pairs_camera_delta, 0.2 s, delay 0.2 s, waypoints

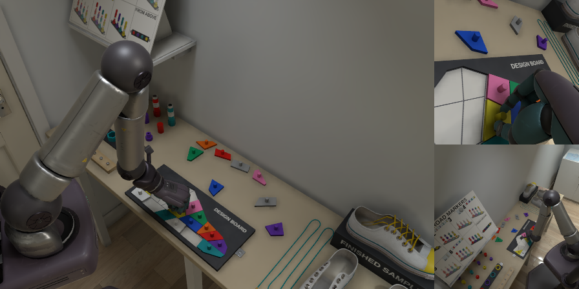R -120 198 1131, -1 72 69, 100 1 0, 5, tips 15 32 124, 16 59 126, 7 45 65, -10 41 58, -22 41 52. Camera 955, 1 -72 -69

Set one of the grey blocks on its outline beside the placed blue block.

position x=+14 y=-41 z=-21 grip=+6 thumb thumb_x=+0 thumb_y=-3 thumb_z=+0 index index_x=-1 index_y=+7 index_z=+0 middle middle_x=+0 middle_y=-1 middle_z=+7 ring ring_x=+0 ring_y=+0 ring_z=+4 little little_x=+1 little_y=-2 little_z=+5
